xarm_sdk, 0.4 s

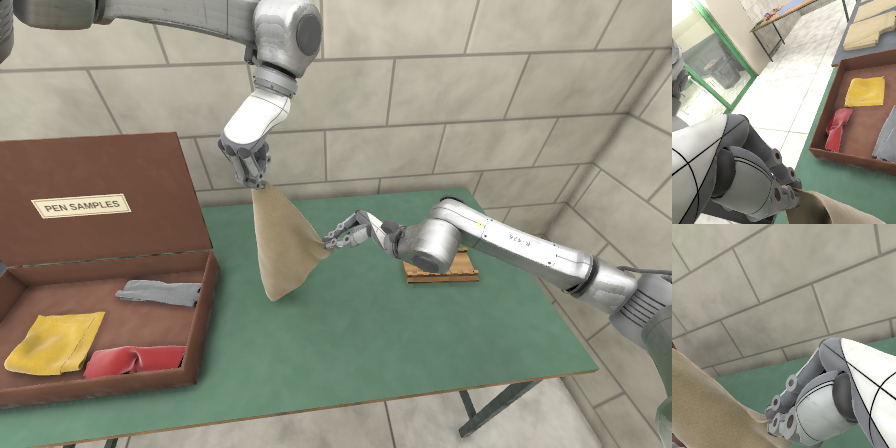R 590 -52 1026, 8 85 -53, 100 -9 1, 0, tips 17 41 135, 26 49 134, 7 52 136, -11 47 60. L 577 78 1210, 6 -1 -100, 74 -67 5, 0, tips 17 -43 135, 26 -54 136, 5 -48 134, -11 -46 60. Base. Camera 135 -11 1511, 72 -9 -69, -12 -99 0
right.set_servo_cartesian([589.6, -51.8, 1025.9, 179.1, -58.1, 85.4])
right.set_gripper_position(0)
right.move_thumb(16.8, 40.6, 135.4)
right.move_index(26.3, 49.1, 133.9)
right.move_middle(7.3, 52.2, 135.8)
right.move_ring(-10.6, 46.9, 60.1)
left.set_servo_cartesian([576.8, 78.3, 1210.4, 177.4, -1.9, 48.1])
left.set_gripper_position(0)
left.move_thumb(17.3, -43.5, 135.2)
left.move_index(26.2, -54.1, 135.7)
left.move_middle(4.9, -47.9, 133.5)
left.move_ring(-11.0, -46.4, 60.0)
base.move(0.0, 0.0, 0.0)

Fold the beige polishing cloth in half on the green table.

right.set_servo_cartesian([567.4, -81.9, 1061.2, 179.1, -49.9, 87.0])
right.set_gripper_position(1)
right.move_thumb(19.5, 65.2, 125.7)
right.move_index(22.7, 42.0, 130.4)
right.move_middle(5.2, 40.9, 129.4)
right.move_ring(-10.6, 46.2, 60.2)
left.set_servo_cartesian([554.5, 87.7, 1207.4, 176.0, 6.1, 58.8])
left.move_thumb(19.9, -66.4, 125.4)
left.move_index(23.1, -43.0, 131.0)
left.move_middle(5.4, -41.5, 129.6)
left.move_ring(-11.0, -46.3, 60.4)
base.move(0.0, -0.1, 0.0)
